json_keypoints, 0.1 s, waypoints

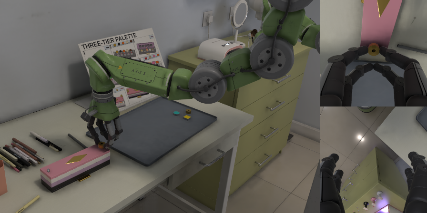R 436 -259 203, 0 0 -100, 60 80 0, 126, tips 18 -74 147, 18 74 147, -18 74 147, -18 -74 147. L 458 452 73, 2 -6 -100, 95 30 0, 18, tips 18 17 147, 18 -17 147, -18 -7 144, -18 7 144. Base. Camera -418 964 695, 69 -57 -44, -61 -79 6
{"right": {"points": [436.3, -259.4, 323.2, 392.3, -317.5, 203.1, 480.1, -200.7, 203.4], "thumb": [18.4, -73.8, 146.7], "index": [18.4, 73.7, 146.7], "middle": [-18.4, 73.7, 146.7], "ring": [-18.4, -73.7, 146.7]}, "left": {"points": [456.0, 459.0, 192.3, 476.5, 457.3, 72.5, 439.9, 445.8, 72.6], "thumb": [18.2, 17.0, 146.7], "index": [18.4, -17.4, 146.7], "middle": [-18.4, -7.5, 143.7], "ring": [-18.4, 6.8, 143.8]}, "base": [0.0, 0.0, 0.000]}

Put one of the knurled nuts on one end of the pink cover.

{"right": {"points": [436.1, -259.5, 323.3, 392.1, -317.5, 203.1, 479.9, -200.7, 203.5]}, "left": {"points": [460.5, 461.6, 192.4, 481.5, 469.8, 72.6, 449.1, 441.3, 72.8], "thumb": [18.2, 19.0, 146.7], "index": [18.4, -19.4, 146.7], "middle": [-18.4, -10.9, 143.8], "ring": [-18.4, 10.2, 143.9]}, "base": [0.9, -0.5, 0.000]}
